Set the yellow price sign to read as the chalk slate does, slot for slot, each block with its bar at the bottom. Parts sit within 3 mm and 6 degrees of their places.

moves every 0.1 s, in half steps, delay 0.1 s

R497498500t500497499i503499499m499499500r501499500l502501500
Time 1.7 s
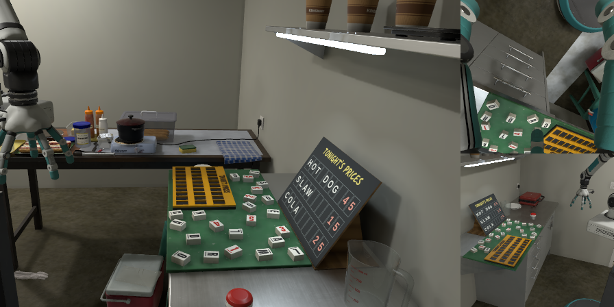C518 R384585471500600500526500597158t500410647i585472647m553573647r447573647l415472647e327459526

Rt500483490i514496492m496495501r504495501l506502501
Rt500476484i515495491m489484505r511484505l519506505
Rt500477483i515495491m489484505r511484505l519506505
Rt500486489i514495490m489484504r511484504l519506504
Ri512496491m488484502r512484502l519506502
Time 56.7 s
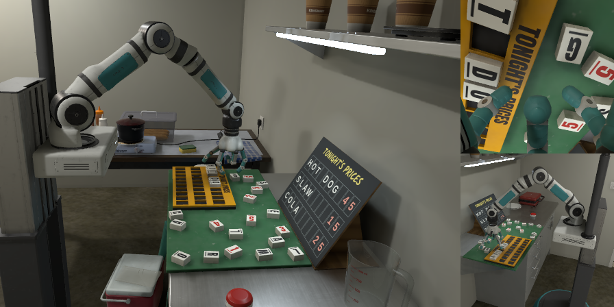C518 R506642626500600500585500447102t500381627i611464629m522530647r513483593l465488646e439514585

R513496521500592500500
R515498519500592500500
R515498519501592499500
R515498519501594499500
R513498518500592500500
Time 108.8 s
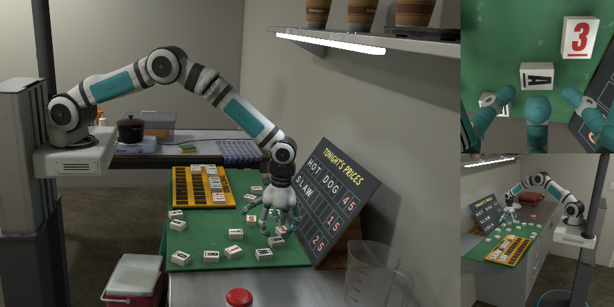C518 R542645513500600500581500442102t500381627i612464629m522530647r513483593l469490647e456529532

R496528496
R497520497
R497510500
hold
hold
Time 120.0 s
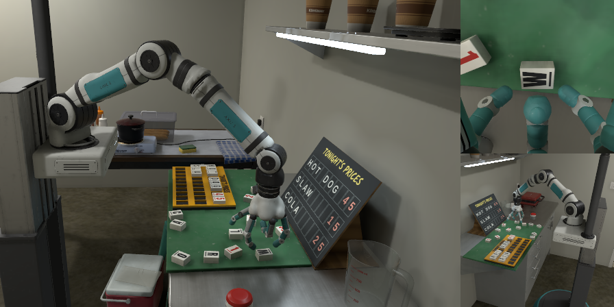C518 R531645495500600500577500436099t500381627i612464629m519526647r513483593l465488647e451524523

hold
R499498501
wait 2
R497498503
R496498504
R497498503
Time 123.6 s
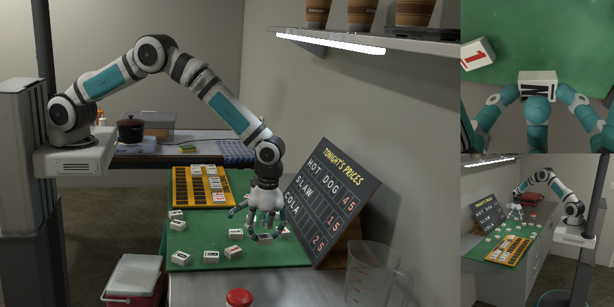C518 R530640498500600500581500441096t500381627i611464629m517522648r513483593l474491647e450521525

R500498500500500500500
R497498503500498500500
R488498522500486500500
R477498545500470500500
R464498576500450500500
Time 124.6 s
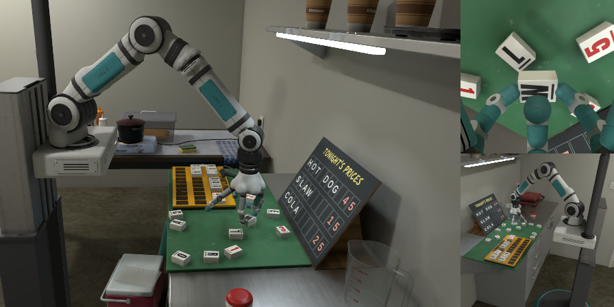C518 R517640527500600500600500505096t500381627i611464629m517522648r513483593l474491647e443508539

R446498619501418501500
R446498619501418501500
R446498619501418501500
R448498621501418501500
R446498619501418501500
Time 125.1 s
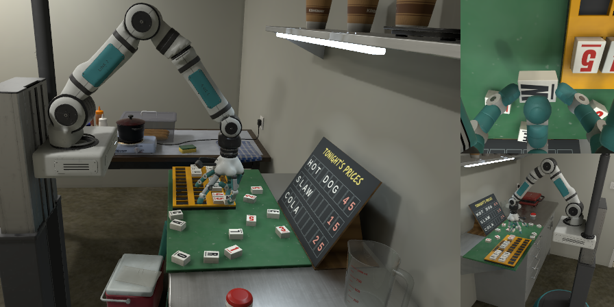C518 R502640560500600499566501575096t500381627i612464629m517522648r513483593l474491647e435500554

R446498619503418500500
R446498619503418500500
R445498618501418501500
R445498618501418501500
R447500615501418501500
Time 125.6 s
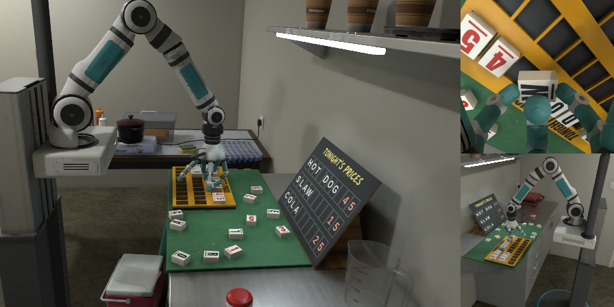C518 R487640593500600499493501600096t500381627i611464629m517522648r513483593l474491647e428498569

R453502604503426500500
R459504588503438500500
R471506563503456500500
R482508540501472501500
R491506519501486501500
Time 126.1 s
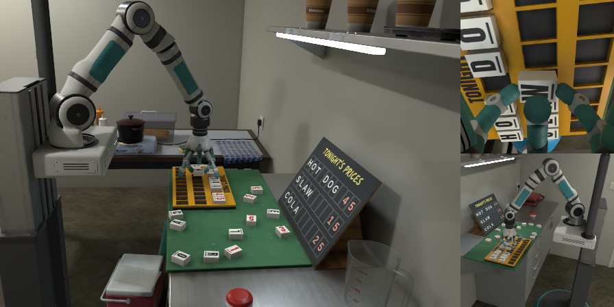C518 R475641620500600500435500576096t500381627i612464629m517522648r513483593l474491647e423499582

R496500504
hold
hold
hold
hold
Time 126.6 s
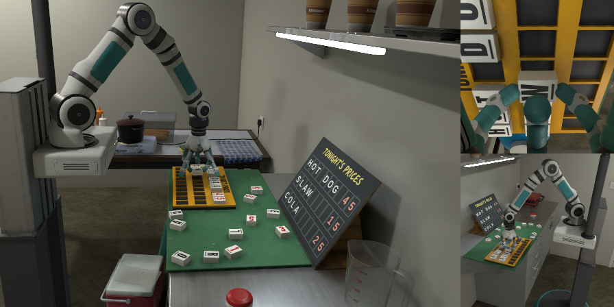C518 R473642623499600500431500572096t500381627i612464629m517522648r513483593l474491647e423500583

R498498496
R500498494
hold
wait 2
R497508497
R496518496
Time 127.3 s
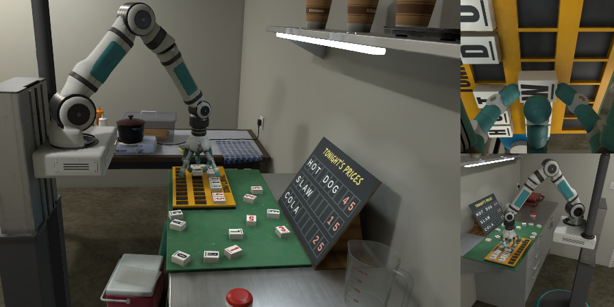C518 R474642622499600500431500572096t500381627i612464629m517522648r513483593l474491647e423500583

R497520494
R498518496
R497514497
R499508499
R499504499
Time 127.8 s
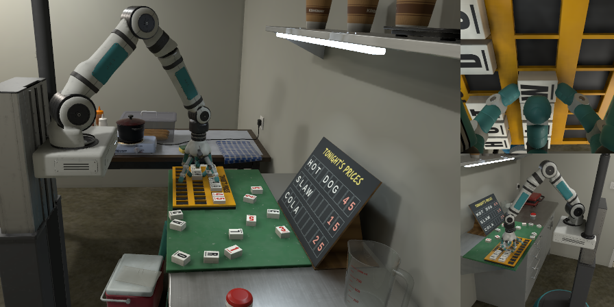C518 R473647622499600500431499572096t500381627i612464629m517522647r513483593l474491647e426502585

hold
hold
hold
Rm506508500l491497500
Rm505507499l493498498
Rm505507499l493498498
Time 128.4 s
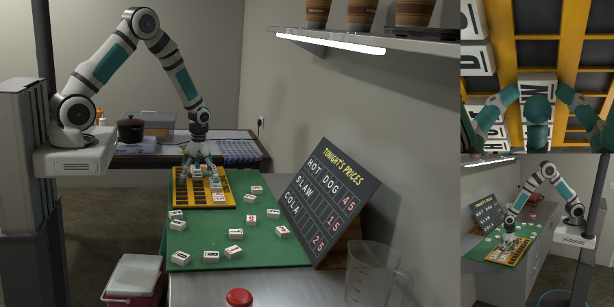C518 R473648622499600500431500572097t500381627i611464629m518523647r513483593l473491646e426503585

Rm503505500l493498500
Rm501502500l496499501
Rl499499502
Rm499499500
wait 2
R497478497
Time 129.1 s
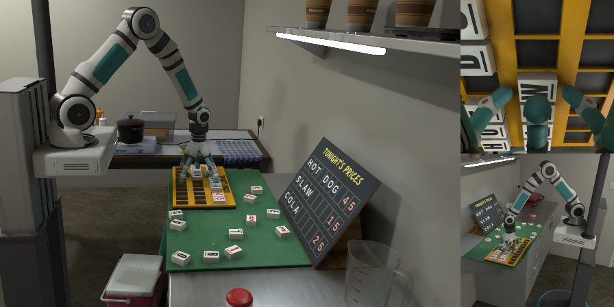C518 R473648622499600500431500572102t500381627i612464629m522530647r513483593l465488647e426503585

R498458496
R501464487499506499500
R505482472499514499500
R512492446500530500500
R519496422500546500500
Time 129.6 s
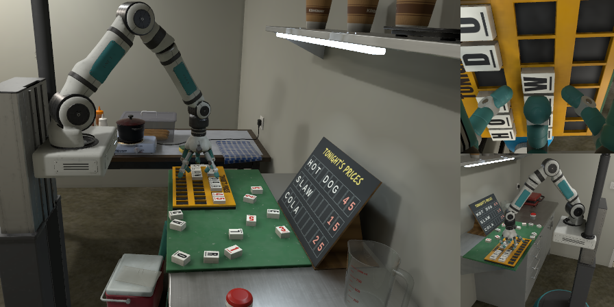C518 R474642619500600499435501576102t500381627i612464629m522529647r513483593l465488647e423499582

R525498394500562500500
R528498376500572500500
R531498370500578500500
R532498372499578499500
R531500370499576499500
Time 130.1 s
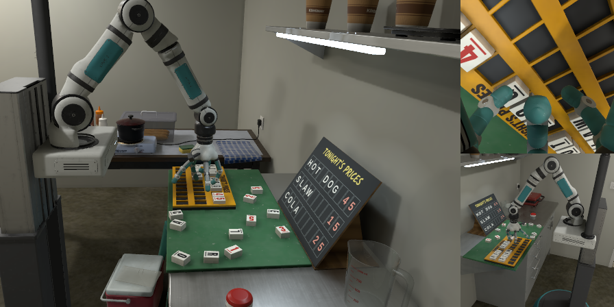C518 R482641591499600500489500599102t500381627i612464629m522529647r513483593l465488647e426496568

R531498370499576499500
R531498370500578500500
R531498370499578501500
R531500370497576500500
R532498372499576499500
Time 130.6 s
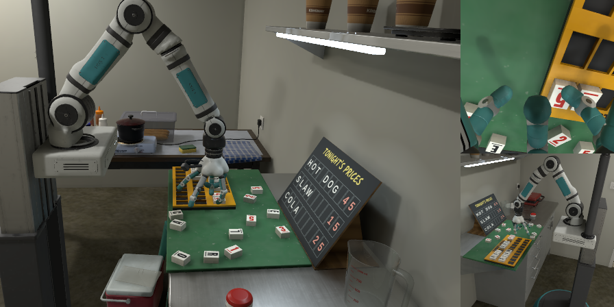C518 R492641555499600501559500581102t500381627i612464629m522529647r513483593l465488647e431497552

R531498370499576499500
R531498370497576500500
R530500372499576501500
R531500376499576499500
R527502386499568499500
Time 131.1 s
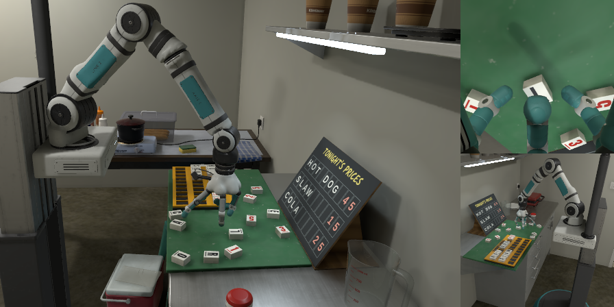C518 R501642520499600501598500520102t500381627i612464629m522529647r513483593l465488647e436502536

R522504403499558499500
R516512430497542500500
R511516456497526500500
R505510480499514499500
R500502494
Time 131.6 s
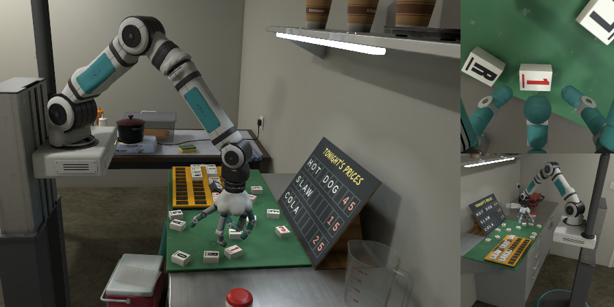C518 R508644497499600500596501472102t500381627i612464629m521529647r513483593l465488647e441510524

hold
hold
hold
hold
R497498503
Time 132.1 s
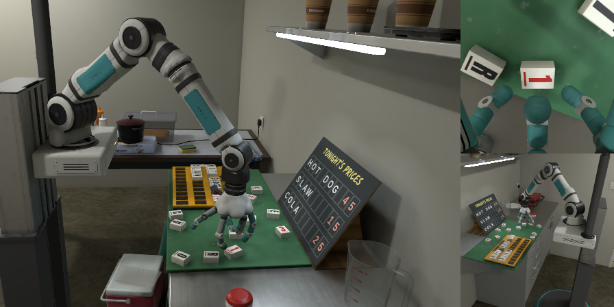C518 R508645496500600500595500470102t500381627i612464629m521529647r513483593l465488647e441511524

R496498504
R497498503
hold
hold
hold
R499512499
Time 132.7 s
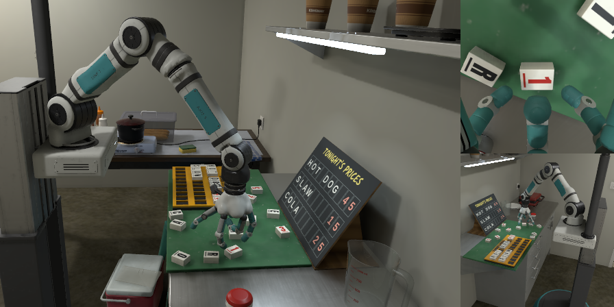C518 R508645496500600500595500470102t500381627i612464629m521529647r513483593l465488647e441510524

R499526499500498500500
R499530499
R500522500
R497510500
hold
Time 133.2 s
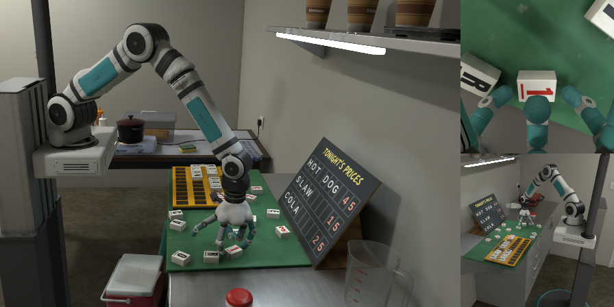C518 R508651496500600500596500471102t500381627i612464629m521529647r513483593l465488647e443514523

hold
R499498501
Rm494492500l510504500
hold
hold
hold
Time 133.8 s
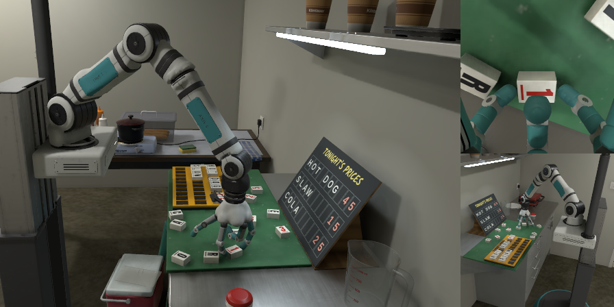C518 R508651496500600500596500471098t500381627i611464629m518524647r513483593l471491647e444514523

Rm496496499l505502499
Rm495495498l507502498
Rm493493497l509503497
Rm492492496l510504495
Rm491491495
Rm490491494l510507494
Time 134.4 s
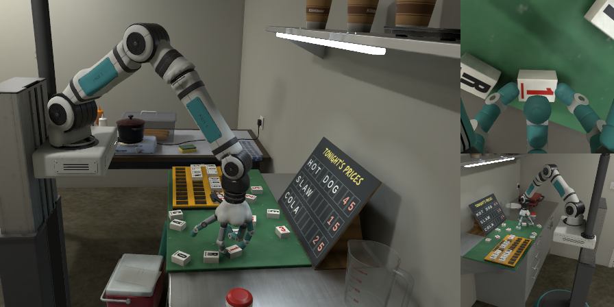C518 R508651496500600500596500471096t500381627i612464629m517522647r513483593l474490647e443514523

hold
hold
R497476500
R497456503
R495446512500502500500
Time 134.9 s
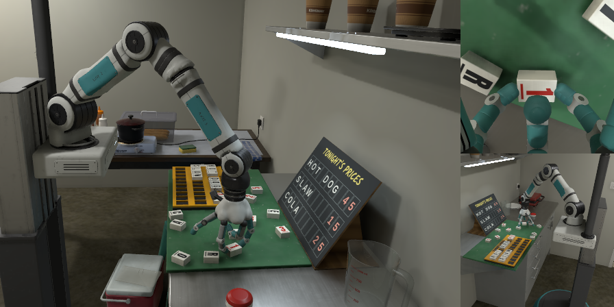C518 R508648496500600500596500471096t500381627i612464629m516522647r513483593l474490647e443513523

R492450520500504500500
R495470514
R496490504
hold
hold
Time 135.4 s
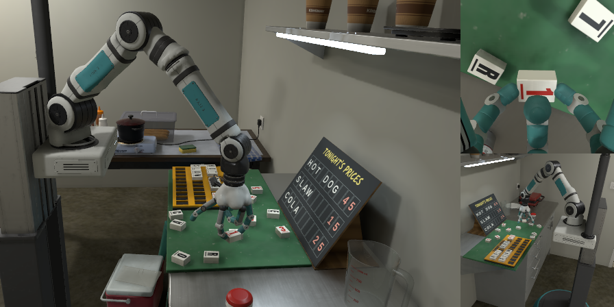C518 R507640499500600500595500469096t500381627i612464629m516522647r513483593l474490647e438507526

hold
R491498522500504500500
R483498544500508500500
R476498573500512500500
R468498596500514500500
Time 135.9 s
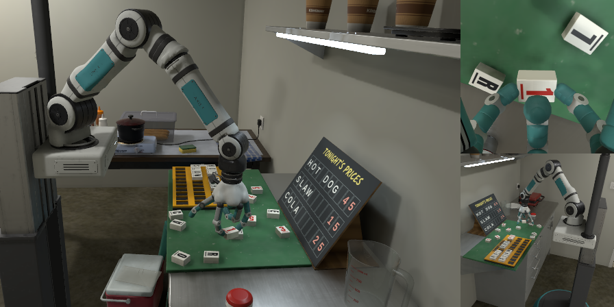C518 R505640505500600500594500465096t500381627i612464629m516522647r513483593l474490647e437505529

R463498610500516500500
R461498615500520500500
R460498616503520500500
R460498616503518500500
R459498615500518500500
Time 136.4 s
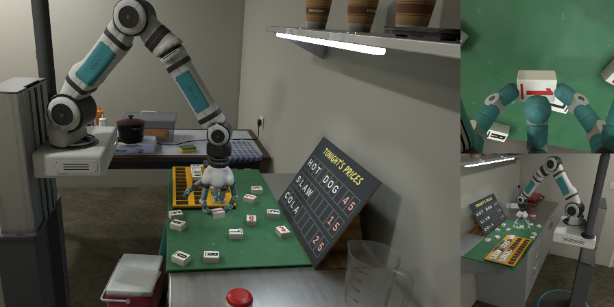C518 R494640536500600500586500450096t500381627i612464629m516522647r513483593l474490647e432498542

R461498615500520500500
R461498615503520500500
R461500612503518500500
R464502600501516501500
R470504587501516501500
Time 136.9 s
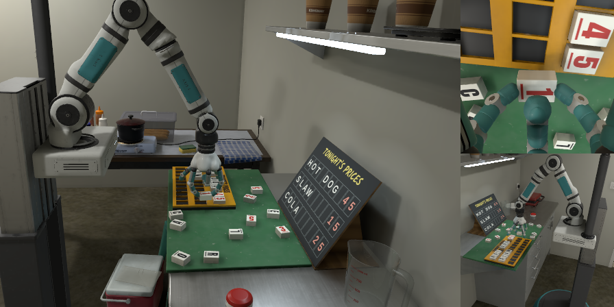C518 R483640568500600499576499435096t500381627i612464629m516522647r513483593l474490647e426494556

R480508563503512500500
R486510539503506500500
R492506517
hold
hold
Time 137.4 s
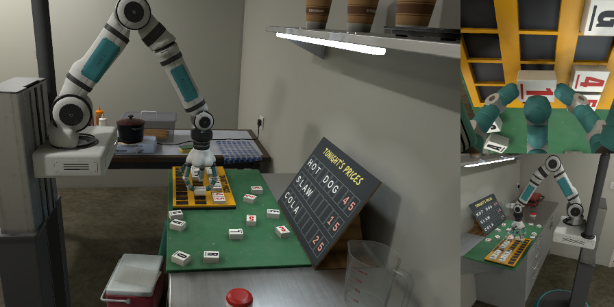C518 R479642581500600500571500430096t500381627i612464629m516522647r513483593l474490647e425495564

hold
hold
hold
R500498494
hold
R498498496
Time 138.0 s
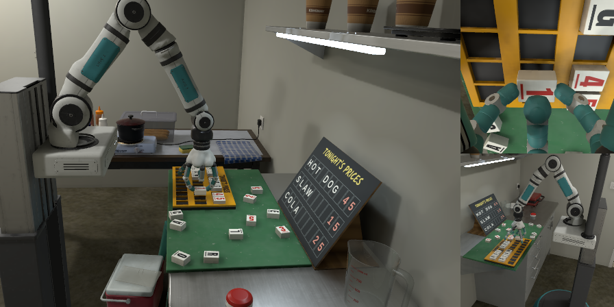C518 R479642580500600500571500430096t500381627i611464629m516522647r513483593l474490647e425495563

R497498497
hold
R499500499
R500508497500502500500
R498516496
R498520496
R499518499
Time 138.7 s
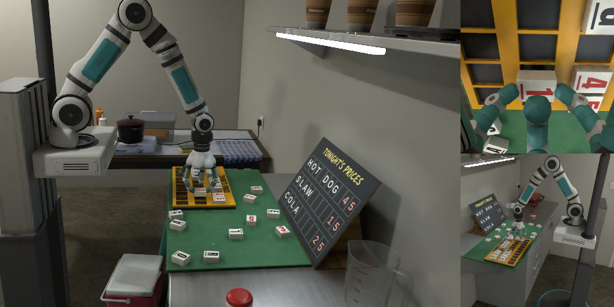C518 R479644580499600500570500429096t500381627i612464629m516522647r513483593l474490647e427496564

R499512499
R499508499
hold
hold
hold
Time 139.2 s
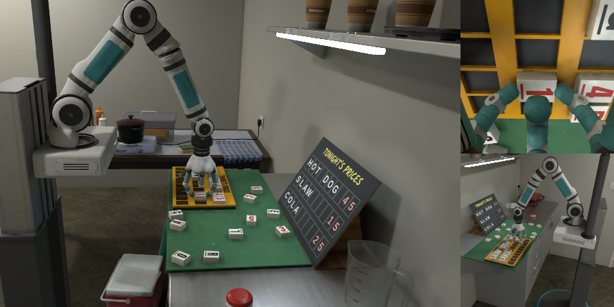C518 R479648580500600500570500429096t500381627i612464629m516522647r513483593l474490647e430498565

Rm504506500l491497500
Rm506508500l493498499
Rm506508499l493497498
Rm503504500l493498500
Rm499499500l497500501
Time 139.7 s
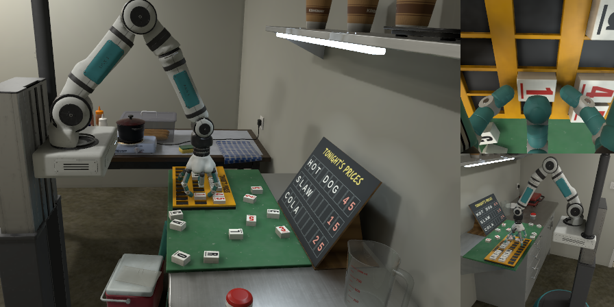C518 R479648580500600500570500429101t500381627i612464629m521528646r513483593l467488645e430498565

Rm497496501
Rm496495501l501501501
Rm498498500
hold
Rm501502500
hold
Rm501501500
R497496497
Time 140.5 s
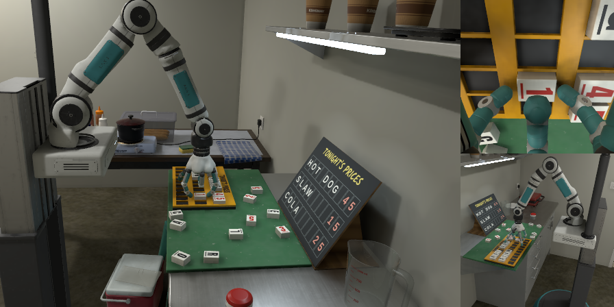C518 R479648580500600500570500429099t500381627i612464629m519526647r513483593l465488647e430498565

R497478497
R500460497
R507466501
R517482508
R540494518
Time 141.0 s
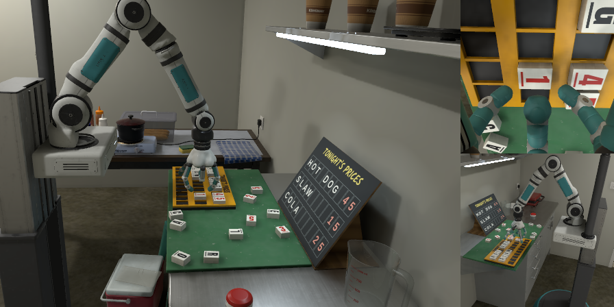C518 R480642580500600500570500429099t500381627i612464629m519526647r513483593l465488647e426495563

R560498529
R579498538
R592498545
R598498548501498499500
R598498548
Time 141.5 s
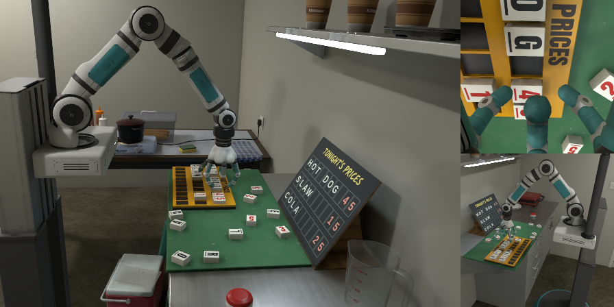C518 R501642591499600500571500429099t500381627i612464629m519526647r513483593l465488647e435502568

R598498548
R595498548
R586502542500498497500
R573504536
R553510525
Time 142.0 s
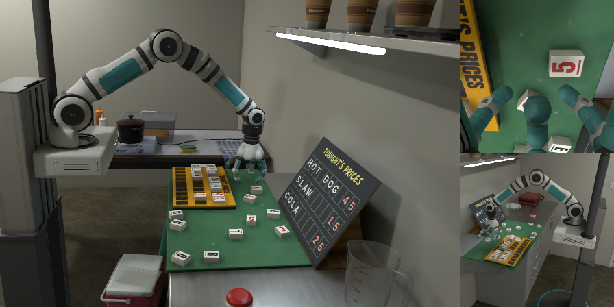C518 R527642605500600500572500430099t500381627i612464629m519526647r513483593l465488647e448518575

R533516514
R516510507
hold
R497498497500500500500
hold
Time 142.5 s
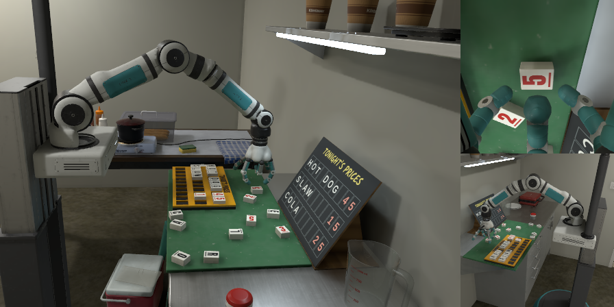C518 R533645608500600500572500430099t500381627i612464629m519526647r513483593l465488647e452527577

hold
R501500499
R504504498
R503514497
R500522497
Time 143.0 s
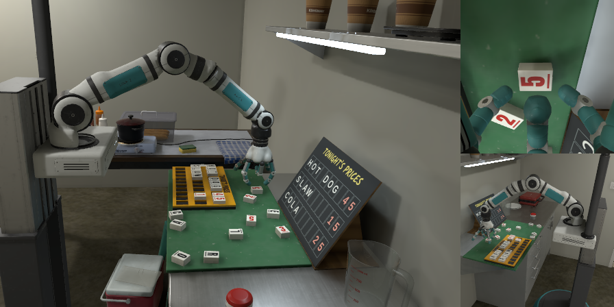C518 R534646608500600500572500430099t500381627i612464629m519526647r513483593l465488647e453528577

R499522499
R499518499
R499510499
hold
hold
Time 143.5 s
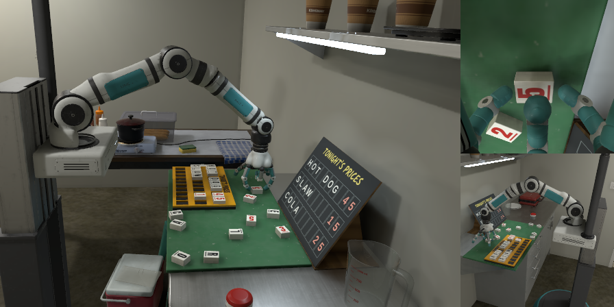C518 R534651608500600500572500430099t500381627i612464629m519526647r513483593l465488647e455531578

hold
Rm496495500l510504500
hold
hold
hold
Rm497497499l507502498
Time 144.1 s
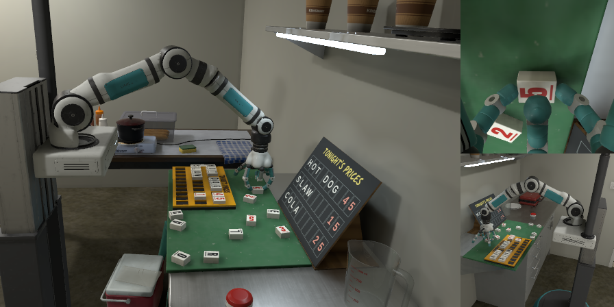C518 R534651608500600500572500430096t500381627i612464629m517523647r513483593l472491648e455531578

Rm496495498l509503497
Rm495494497l511504496
Rm493493496l511505495
Rm491492495l511507494
Rm490492494l510508494
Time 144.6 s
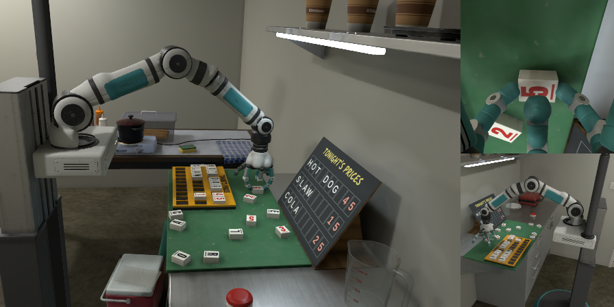C518 R534651608500600500572500430096t500381627i612464629m518522647r513483593l475490647e455531578

hold
hold
R498476496
R497454497500498500500
R494444495501490499500
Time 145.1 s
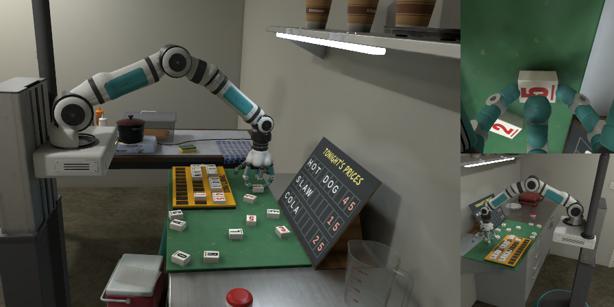C518 R534648608500600500572500430096t500381627i612464629m517522647r513483593l474491647e454530578

R488452492500486500500
R491470492500490500500
R497488497
hold
hold
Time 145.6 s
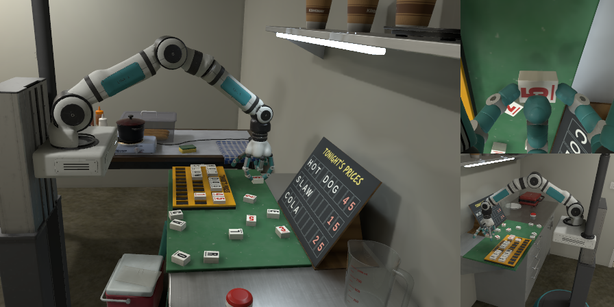C518 R533640607500600500577500436096t500381627i612464629m517522647r513483593l474491647e451524576

R490498490500486500500
R478498482500468500500
R465496473500448500500
R456496468500432500500
R452498463500422500500
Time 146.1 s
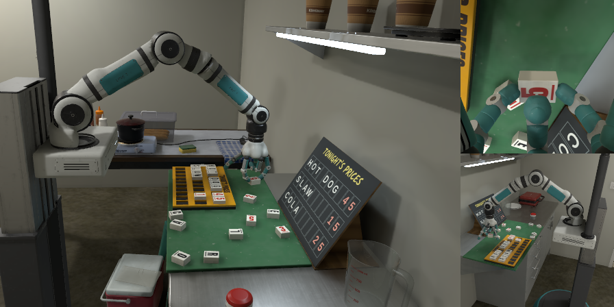C518 R528640603500600500592500462096t500381627i612464629m517522647r513483593l474491647e449520575

R449498461500416500500
R448498459499414501500
R448498459499414501500
R448498459500414503500
R448498459501416501500
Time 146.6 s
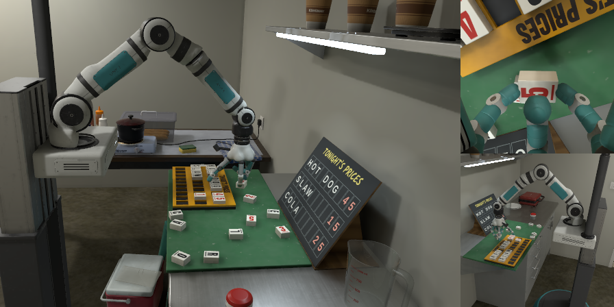C518 R514640593500600500592500540096t500381627i611464629m517522647r513483593l474491647e442510570

R449498461500416500500
R448498462500414500500
R446498461500414500500
R448498459500414500500
R448498459499414501500
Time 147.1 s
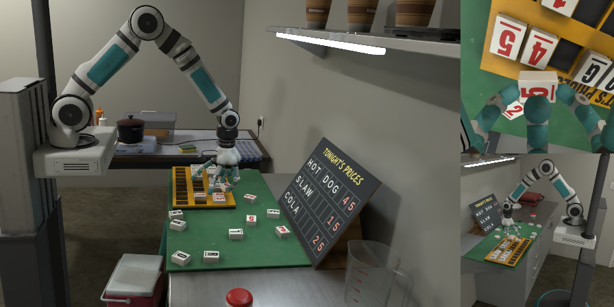C518 R500640582500600500534499594096t500381627i611464629m517522647r513483593l474491647e435502565

R448498459499416501500
R449498461500416500500
R449498461500416500500
R454500465500424500500
R459504470500436500500
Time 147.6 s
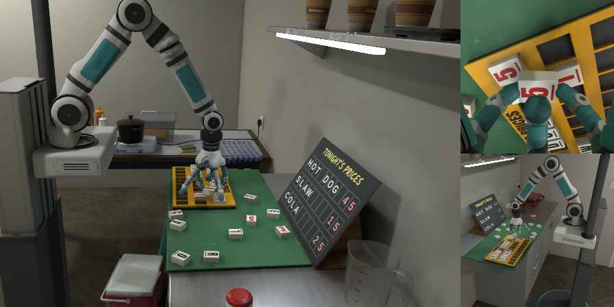C518 R487640571500600500456500590096t500381627i612464629m517522647r513483593l474491647e428496560

R471508478499452501500
R481510485499468501500
R490508490500484500500
hold
hold
